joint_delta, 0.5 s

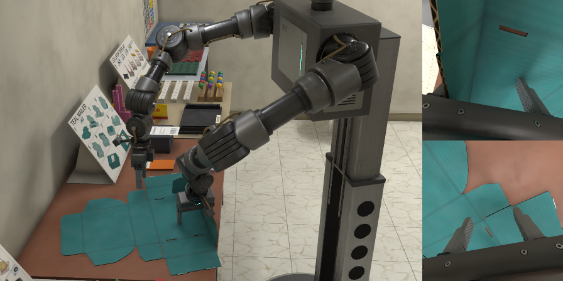R joints 80 13 -127 67 -45 5 -16, 585 -183 64, 6 6 -100, -26 -96 -7, 70. L joints 68 11 -120 85 -34 -13 72, 440 17 17, 2 -35 -94, 100 6 -1, 85. Torso joints 869. Camera 680 1389 1006, -19 -87 -45, -98 22 -1

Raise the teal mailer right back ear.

R437482506401535492279500 L497488488470505539501499
